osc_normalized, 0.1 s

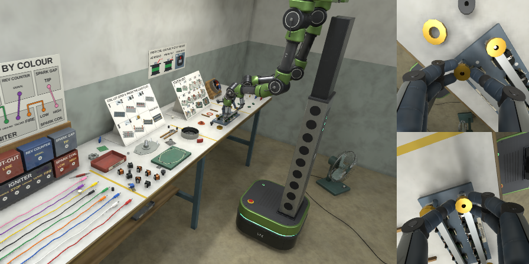R 480 -111 66, -7 -2 -100, -98 17 6, 17, tips 0 -18 145, 12 16 146, -12 16 146. L 472 121 66, 0 7 -100, 73 -68 -5, 17, tips 0 18 145, 12 -16 146, -12 -16 145. Base. Camera -369 1946 914, 45 -78 -45, -84 -53 9

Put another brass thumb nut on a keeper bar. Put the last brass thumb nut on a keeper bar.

[0.000, 0.000, 0.000, 0.003, 0.000, -0.340, 0.97, 0.000, 0.007, -0.003, 0.000, 0.000, 0.000, 0.000, 0.000, 0.000, 0.000, 0.000, 0.000, 0.003, 0.000, -0.336, 0.97, 0.000, 0.000, 0.000, 0.000, 0.000, 0.000, 0.000, 0.000, 0.000, 0.000, 0.000, 0.000]
